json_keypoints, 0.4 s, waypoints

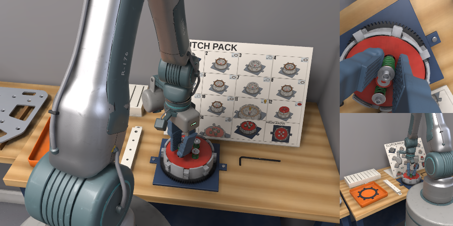R 400 2 87, -1 0 -100, 47 88 0, 18. Camera -203 -259 754, 70 33 -64, 43 -90 0
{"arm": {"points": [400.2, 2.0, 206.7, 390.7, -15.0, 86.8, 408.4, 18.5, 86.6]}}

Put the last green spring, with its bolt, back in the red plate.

{"arm": {"points": [399.7, 2.4, 201.1, 390.9, -13.3, 81.2, 407.2, 17.6, 81.0]}}
